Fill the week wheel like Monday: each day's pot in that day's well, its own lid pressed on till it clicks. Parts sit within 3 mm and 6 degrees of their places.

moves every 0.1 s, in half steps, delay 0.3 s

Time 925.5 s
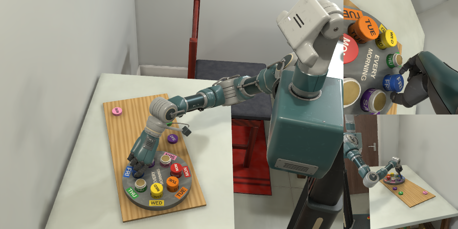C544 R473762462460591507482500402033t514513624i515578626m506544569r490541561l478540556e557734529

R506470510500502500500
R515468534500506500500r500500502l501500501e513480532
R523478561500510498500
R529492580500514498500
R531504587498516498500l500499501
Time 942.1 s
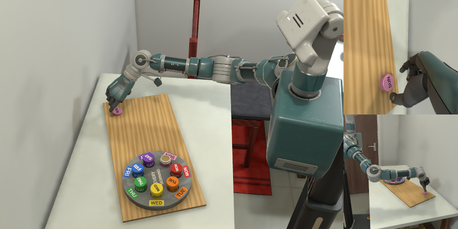C544 R447766545466592520448500415034t515513624i515580625m506544574r490540566l478539560e552718541

hold
R501496496
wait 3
R502512498
R503524497
R503530497
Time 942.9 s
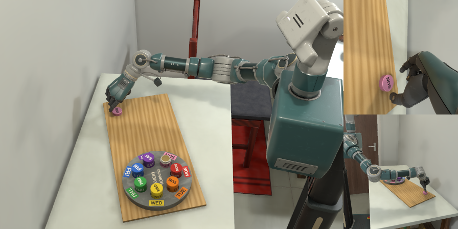C544 R447765544466592521448500415034t515513624i515580625m506544574r490540566l478539560e552718540

R502526498t500503500i500497500
R502522498t500508500i500492500
R503516497t500512500i500488500
Rt500511500i500489500
R500502498t500501500i500497500
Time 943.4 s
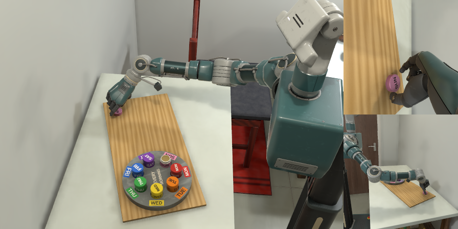C544 R447772544466592520448500415029t515516624i515577626m506544574r490540566l478539560e552720539

Rt501504499i501493498m500500497r500501498l501500498
Rt501505499r500500497
R502500498t501509498i501491498m500500497r500500497l501500497
Rm500500497r500500497
R503496497m500500497r500500497l500500498
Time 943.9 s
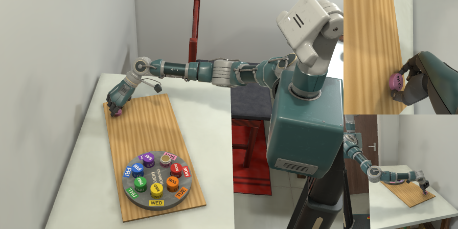C544 R447773544466592521448500415023t515520624i515572625m506544572r490540564l479539558e552720538

R503480495m500500497r500500497l500500498
R506462491
R519444478502496500500m500500497r500501498l500501498
R534440459502494500500
R548450435500490500500
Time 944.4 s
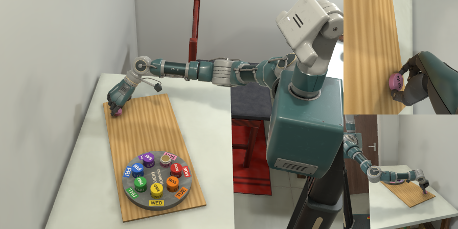C544 R447770544466592521448500415022t515521624i515572625m506544568r490540560l479539555e553720540

R557464421500488500500m500501498r500501499l500501499
R563478414500488500500
R565486412498488500500
R565492412498486500500
R563494412500486500500
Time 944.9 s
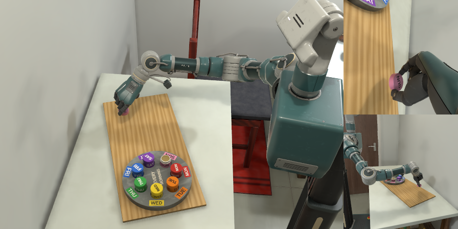C544 R459758528464591519455500411022t515521624i515572625m506545564r490541558l478541553e564720546

R564494410500486500500
R566494410500488498500
R566496410500488498500
R563496412500486500500
R563494412498486500500
